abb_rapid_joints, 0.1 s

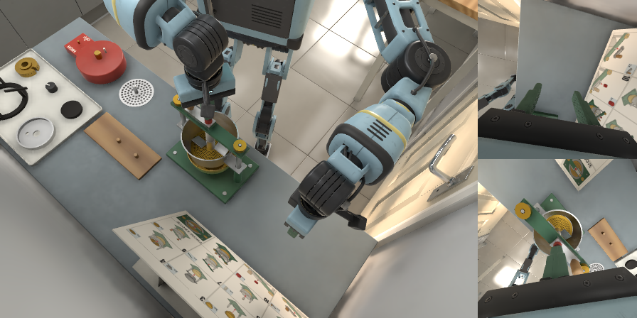R joints 118 4 -104 81 -72 80 34, 458 36 255, 0 0 -100, 63 -78 0, 0. L joints 91 35 -81 62 80 -89 95, 593 307 154, 0 0 -100, 93 -36 0, 60. Torso joints 501. Base. Camera 832 217 884, -42 -11 -90, -32 95 3
T_ROB_R: MoveAbsJ [117.5,4.2,-104.4,80.9,-72.0,79.9,34.0], vmax, fine, tool0;
T_ROB_R: g_MoveTo 0.0;
T_ROB_L: MoveAbsJ [90.9,34.7,-80.6,61.8,80.4,-88.8,95.2], vmax, fine, tool0;
T_ROB_L: g_MoveTo 59.5;
Set_torso [501.0];
Set_base [0.0,0.0,0.0];

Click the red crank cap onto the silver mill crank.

T_ROB_R: MoveAbsJ [117.1,4.1,-104.7,80.9,-72.4,79.5,34.0], vmax, fine, tool0;
T_ROB_L: MoveAbsJ [90.8,34.6,-80.6,61.7,80.4,-88.7,95.1], vmax, fine, tool0;
